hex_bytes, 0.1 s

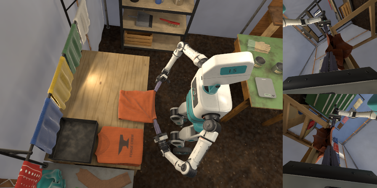R 210 1483 795, -42 -14 -90, 43 -90 -7, 2. L 193 1484 508, -32 -14 94, -44 90 -1, 2. Base. Camera 2304, 5 89 45, 100 -6 0

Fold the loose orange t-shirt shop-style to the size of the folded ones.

8377B37F17CD7F0774FFF83684F7F58457EB888FDD800800800
